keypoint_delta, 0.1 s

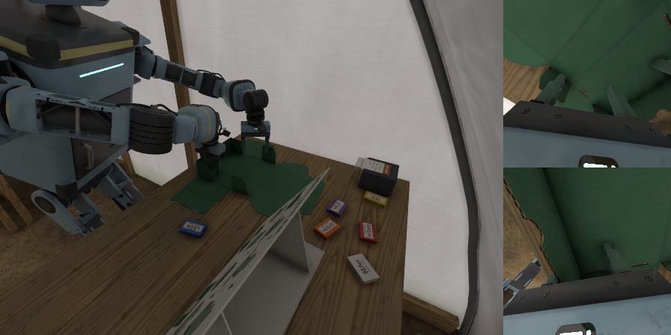R -154 528 773, -2 100 1, 87 2 -49, 59. L 20 468 822, 1 100 0, -100 1 -5, 80. Base. Camera 544, 1 56 83, 100 -1 0

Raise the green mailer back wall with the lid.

R505515496490496504497502500 L515503497499499516498501485 B500500500
